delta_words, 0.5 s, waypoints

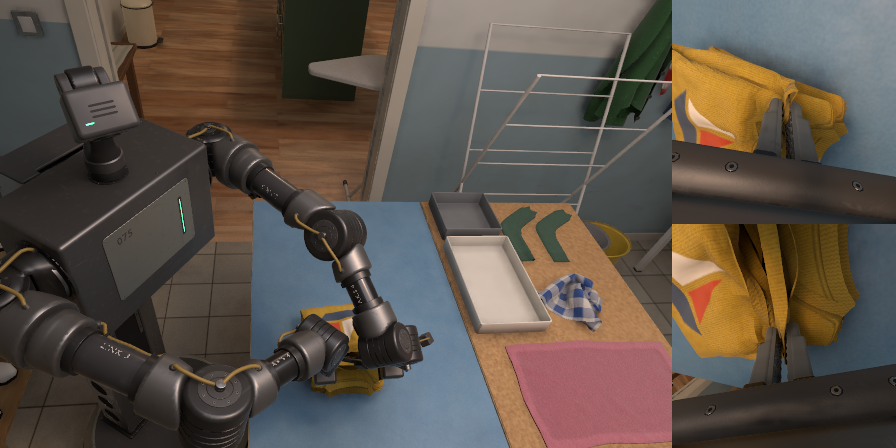R 77 1000 577, 4 91 42, 13 41 -90, 7. L 213 1000 598, -6 91 40, 14 41 -90, 6. Base. Camera 1889, 8 68 73, 99 -11 0

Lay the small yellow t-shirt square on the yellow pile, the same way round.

R down 1 tipaway 0 open 21 L down 1 tipaway 1 open 22 B500500499
